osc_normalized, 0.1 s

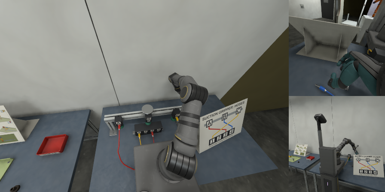R 453 -264 185, 13 -56 -82, -99 0 -15, 15, tips 14 20 91, 14 59 92, 6 36 63. Base. Head -9 49. Camera 17 147 783, 65 -10 -75, -15 -99 0

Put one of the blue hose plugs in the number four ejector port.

[0.022, 0.000, -0.137, 0.000, 0.000, 0.000, 0.62, 0.000, 0.000, 0.000, 0.000, 0.000, 0.000, 0.000, 0.000, 0.000, 0.000, 0.000, 0.000, 0.000, 0.000]
